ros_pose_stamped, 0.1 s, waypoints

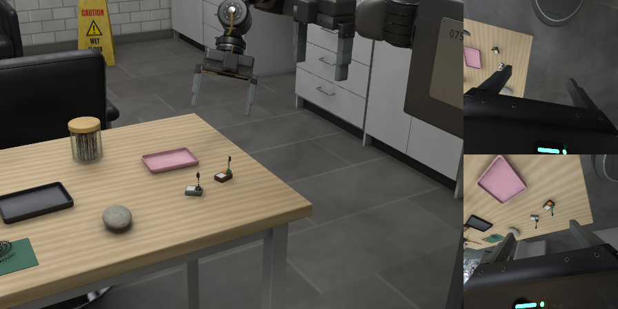R 490 -374 151, 37 37 -85, -89 40 -21, 110. L 450 -79 324, 0 0 -100, 0 100 0, 110. Camera 1053 699 620, -43 -79 -44, -88 48 1
right_pose: {position: {x: 0.4897, y: -0.3737, z: 0.1505}, orientation: {x: -0.547, y: 0.792, z: 0.050, w: 0.268}}
right_gripper: {position: 0.1100}
left_pose: {position: {x: 0.4505, y: -0.0791, z: 0.3238}, orientation: {x: 0.000, y: -1.000, z: -0.001, w: 0.000}}
left_gripper: {position: 0.1100}

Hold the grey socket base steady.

right_pose: {position: {x: 0.5036, y: -0.3608, z: 0.1606}, orientation: {x: -0.600, y: 0.755, z: 0.014, w: 0.266}}
left_pose: {position: {x: 0.4502, y: -0.0793, z: 0.3241}, orientation: {x: 0.000, y: -1.000, z: 0.000, w: 0.000}}
